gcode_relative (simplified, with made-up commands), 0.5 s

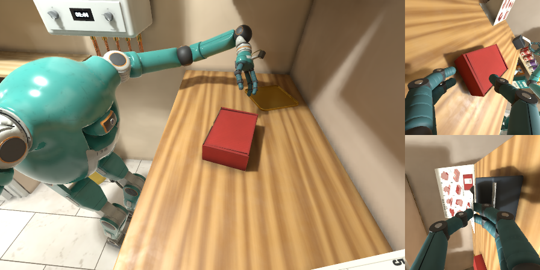R 515 -594 122, 95 16 -27, -27 -5 -96, 0, tips 0 -6 144, 12 5 146, -12 6 146. L 621 272 135, 24 -75 -62, -53 -64 56, 61, tips 0 39 145, 12 -38 147, -12 -38 146. Base. Camera 637 -420 492, -20 72 -66, 96 27 1

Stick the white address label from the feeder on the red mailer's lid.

T1 G91 G1 X1.1 Y-0.2 Z36.7 A1.0 B-6.6 C-0.1 S0.2
T2 G91 G1 X0.0 Y0.0 Z0.0 A0.0 B0.0 C0.0 S60.8
